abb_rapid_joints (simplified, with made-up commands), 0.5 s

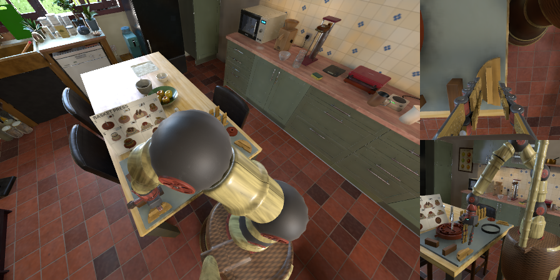R joints -54 7 30 116 12 24 116, 269 370 110, -3 10 -99, -95 -30 0, 31. Torso joints 356. Base. Camera 42 175 910, 54 -19 -82, -33 -94 1
MoveAbsJ [-54.0,6.6,30.2,116.2,12.3,23.8,115.5], v10, fine, tool0;
g_MoveTo 31.5;
Set_torso [356.0];
Set_base [0.0,0.0,0.0];

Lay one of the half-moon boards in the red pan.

MoveAbsJ [-53.9,7.4,31.1,115.5,14.5,22.3,113.4], v20, fine, tool0;
Set_base [0.0,0.1,0.0];
